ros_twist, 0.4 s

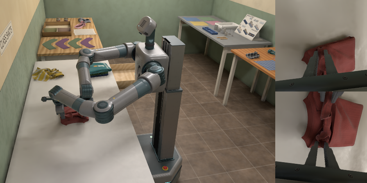R 515 129 823, 5 -42 -91, 0 -91 42, 20. L 662 129 823, -5 -42 -91, 2 -91 42, 20. Base. Camera 553 1600 1805, -23 -84 -49, -97 24 4

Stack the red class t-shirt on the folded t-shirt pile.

right_twist: {linear: {x: -0.002, y: 0.043, z: 0.004}, angular: {x: 0.28, y: 0.00, z: 0.00}}
right_gripper: {position: 0.020}
left_twist: {linear: {x: 0.000, y: 0.042, z: 0.002}, angular: {x: 0.28, y: 0.00, z: -0.01}}
left_gripper: {position: 0.020}
cmd_vel: {linear: {x: 0.000, y: 0.000}, angular: {z: 0.000}}
